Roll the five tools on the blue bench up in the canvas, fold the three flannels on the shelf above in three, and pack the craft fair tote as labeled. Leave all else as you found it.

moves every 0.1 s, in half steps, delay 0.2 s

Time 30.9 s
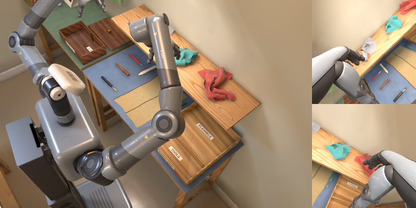C555 R516707451500600499587501549096t517487622i529606624m506607625r482607621e520687358 L434706523500600500412500452096t517513622i529394623m506393625r482393621e358723483

hold
L498502501
L496510505500498503500
L491524514498496504500
L484542522498492507500e492518496
L477560530497490510500e489534496
L471576535496488511500e488542494
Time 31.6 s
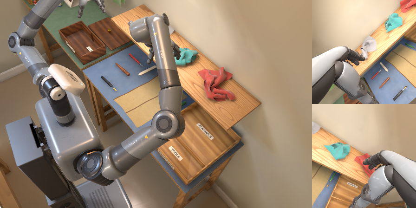C555 R517707451500600499587501549096t517487622i529606624m506607625r482607621e520687359 L433709524499600500413499451096t517513622i529394623m506393625r482393621e357724483

L467596535492486513500e486546491
Re500502500 L467612533492486516500e487552490
L469626529490488517500e492560489
L473640521490490517500e490568483
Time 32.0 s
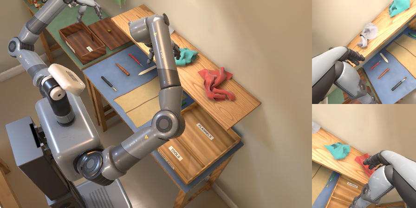C555 R517707452500600499587501549096t517487622i529606624m506607625r482607621e520687359 L427725531491599495418490443096t517513622i529394623m506393625r482393621e355732481

L480652510490492517500e491574479
L489656498492494516500e501584479
L505658486494496515500e509592476
L524654472497498510500e513590470
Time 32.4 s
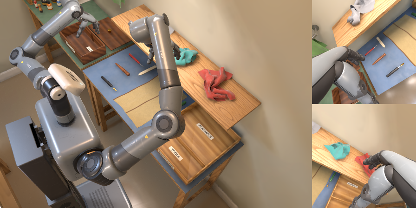C555 R516707452500600499587501549096t517487622i529606624m506607625r482607621e520688359 L421755536479597487425475438096t517513622i529394623m506393625r482393621e353746478

L544646459499500506500e519594465
L563634444501504502500e528594461
L579614432505508496500e534588459
L590594424507512492500e539582458
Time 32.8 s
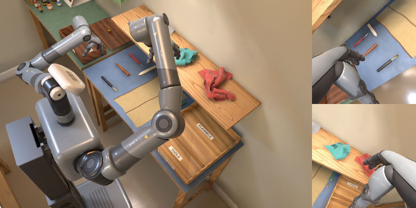C555 R516707452500600499587501549096t517487622i529606624m506607625r482607621e520687359 L426792530471594483429467438096t517513622i529394623m506393625r482393621e357771470

L599574415506512488500e543576457
L602552413504514485500e546566458
L599530415505514484500e545556461
L591514418505512484500e542548463
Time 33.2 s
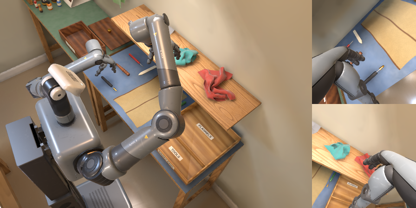C555 R516707452500600499587501549096t517487622i529606624m506607625r482607621e520688359 L443810516475596488424473441096t517513622i529394623m506393625r482393621e364784463

L579504425504510482500e537538467
L566496438502510483500e531530471
L551492451503508488500e526522478
L535492466503506490500e519516485
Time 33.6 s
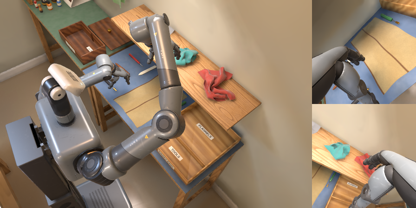C555 R517707452500600499587501549096t517487622i529606624m506607625r482607621e520687359 L463814498485599494416484448096t517513622i529394623m506393625r482393621e373794455

L518496481e508508491
hold
hold
hold
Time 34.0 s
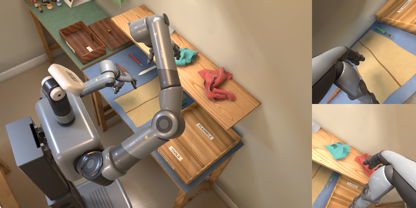C555 R517707451500600499587501549096t517487622i529606624m506607625r482607621e520688359 L471813491492600496413491452096t517513622i529394623m506393625r482393621e377798452

L500500500
hold
B500500504
B500500512
B500500521
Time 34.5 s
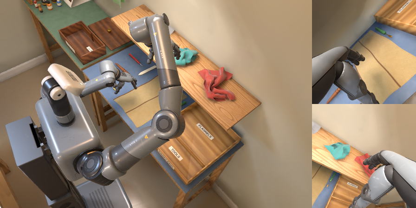C555 R516707452500600499587501549096t517487622i529606624m506607625r482607621e520687359 L471813491492600496413491452096t517513622i529394623m506393625r482393621e377798452

B500500530
L497500502 B500500537
R497500502 B500500544
B500500550
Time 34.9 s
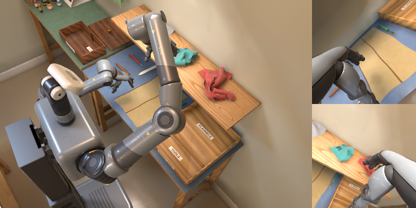C555 R511707458500600499584501555096t517487622i529606624m506607625r482607621e521687367 L464813494492600495416491446096t517513622i529394623m506393625r482393621e371798448

B500500556
L497500500 B500500561
B500500566
R497498500 B500500572
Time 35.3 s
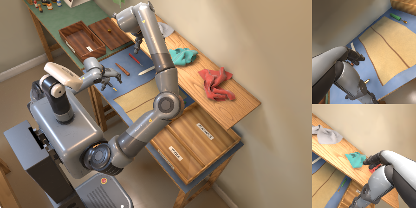C555 R499707469500600499576501565096t517487622i529606624m506607625r482607621e520687379 L447813499493600494424491435096t517513622i529394623m506393625r482393621e362798442

B500500576
R497500500 B500500580
B500500583
B500500584
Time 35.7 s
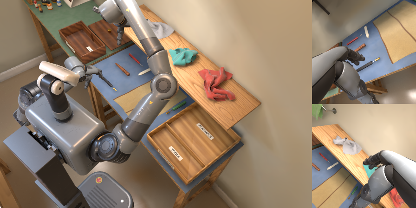C555 R474707486500600499558501581096t517487622i529606624m506607625r482607621e515687406 L416813502495600493442491419096t517513622i529394623m506393625r482393621e346798425

B500500584
B500500585
B500500586
B500500584
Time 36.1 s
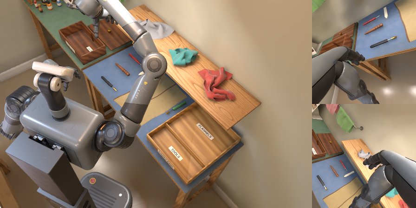C555 R448707495500600499539501592096t517487622i529606624m506607625r482607621e507687423 L388813499496600492460491409096t517513622i529394623m506393625r482393621e337798410

B500500582
B500500578
B500500575
B500500571
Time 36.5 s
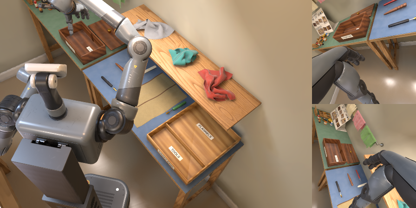C555 R416707498501600499515501599096t517487622i529606624m506607625r482607621e491687444 L358813487498600491484491402096t517513622i529394623m506393625r482393621e330798389

B500500566
B500500559
B500500554
B500500548
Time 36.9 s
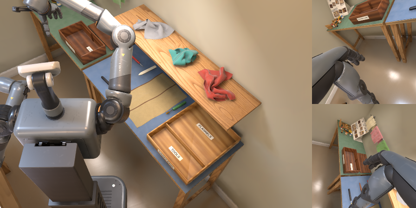C555 R387707494501600499492501600096t517487622i529606624m506607625r482607621e471687460 L332813470501600491508491401096t517513622i529394623m506393625r482393621e329798366

B500500540
R503500500 L501498502 B500500533
B500500525
B500500518
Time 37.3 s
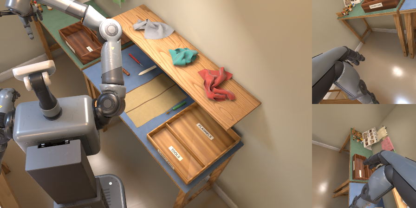C555 R370707489501600500478501598096t517487622i529606624m506607625r482607621e460687466 L320813457502600491521491403096t517513622i529394623m506393625r482393621e331798355

R504500502 L504500502 B500500510
B503500503
B513500499
B529500499
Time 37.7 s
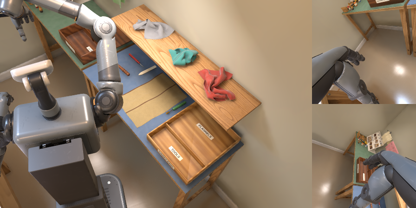C555 R365707487501600500474501596096t517487622i529606624m506607625r482607621e456687467 L316813453502600491526491404096t517513622i529394623m506393625r482393621e331798352

B543500499
B552500500
B556500500
B554500500
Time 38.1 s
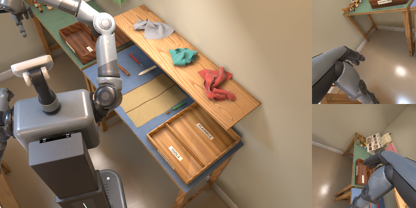C555 R363707498501600500474500596096t517487622i529606624m506607625r482607621e452687483 L314812465502600492526492404096t517513622i529394623m506393625r482393621e327798368

R502496493 B546500500
B534500500
B519500500
hold
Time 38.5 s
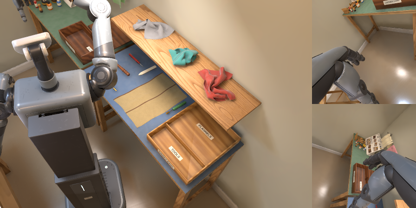C555 R357708521501600499474501597096t517487622i529606623m506607625r482607621e448687500 L308813486502600491526491404096t517513622i529394623m506393625r482393621e323798384

L501496492
hold
hold
hold
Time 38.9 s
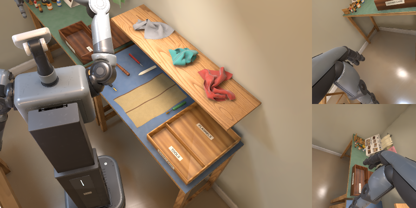C555 R356707524501600499474501596096t517487622i529606623m506607625r482607621e447687504 L307813490502600491526491404096t517513622i529394623m506393625r482393621e321798389

hold
hold
hold
hold
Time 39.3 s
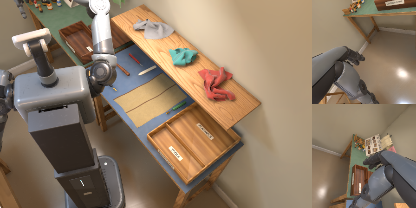C555 R356707524501600499474501596096t517487622i529606623m506607625r482607621e447687504 L307813490502600491526491404096t517513622i529394623m506393625r482393621e321798389

R500500497
R494506499498500504500
R485514496493500508500
R477522490488498514500
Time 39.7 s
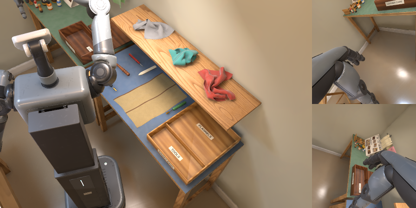C555 R356707523501600500474500596096t517487622i529606623m506607625r482607621e447687504 L307813489502600491526491404096t517513622i529394623m506393625r482393621e321798389

R468530481483498520500
R459538473478498527500
R452542463471500532500e503536520
R448542454462502536500e507544522
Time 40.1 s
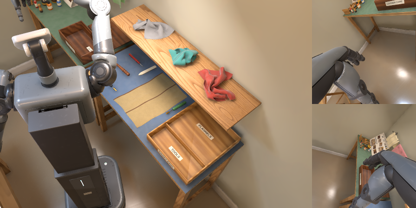C555 R351712521491599492473506596096t517487622i529606623m506607625r482607621e447691507 L307813490502600491526491404096t517513622i529394623m506393625r482393621e321798389

R446540445453504541500e507554525
R446532435442508546500e511566527
R450520427433512548500e512574526
R455506424422514549500e511582524
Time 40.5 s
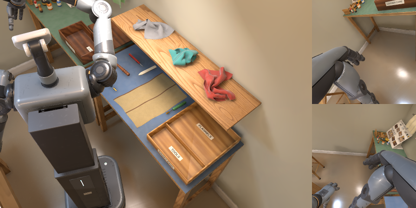C555 R339720510466588467470524592096t517487622i529606623m506607625r482607621e447701511 L307813490502600491526491404096t517513622i529394623m506393625r482393621e321798389

R463486425409516549500e516588521
R474468432398520547500e518598517
R489450448387522543500e518606511
R504434469375522540500e522606503
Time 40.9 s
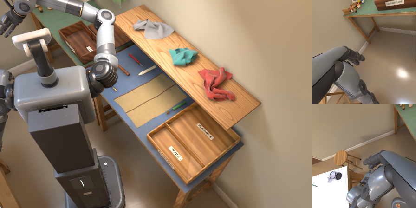C555 R328720493437541434464560572096t517487622i529606623m506607625r482607621e450717516 L307813490502600491526491404096t517513622i529394623m506393625r482393621e321798389

R520426497363522538500e528612494
R538424527357518536500e531616484
R554430557350514534500e531618474
R566442580347508533500e526616465
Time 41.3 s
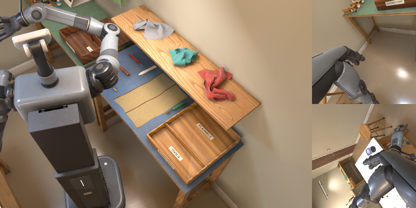C555 R327704487425461447449586509096t517487622i529606623m506607625r482607621e455739517 L307813490502600491526491404096t517513622i529394623m506393625r482393621e321798389

R575456599345502537500e520610457
R579476614346498539500
R576506620351496538500
R572542621352496537500
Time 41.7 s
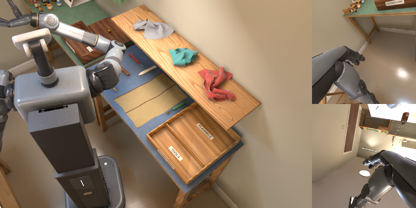C555 R341689505438425525431536437096t517487622i529606623m506607625r482607621e461762511 L307813490502600491526491404096t517513622i529394623m506393625r482393621e321798389

R566580613355496534500e492590433
R558610596357496530500e488584428
R550632570364496526500
R545648543369498522500
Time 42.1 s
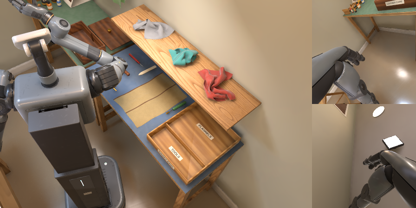C555 R356699533451476583436445446096t517487622i529606623m506607625r482607621e462781499 L307813490502600491526491404096t517513622i529394623m506393625r482393621e321798389

R546658521378502515500
R551664504389506506500e501552422
R565672496404510493500e507546420
R584676494423512475500e517538420
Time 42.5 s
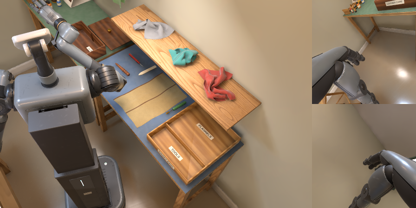C555 R367732543447547570448416518096t517487622i529606623m506607625r482607621e461794484 L307813490502600491526491404096t517513622i529394623m506393625r482393621e321798389

R601672494443512461500e526530422
R609660488456508455500e528522428
R609646478463504455500e530516434
R601624468467500460500e528510441
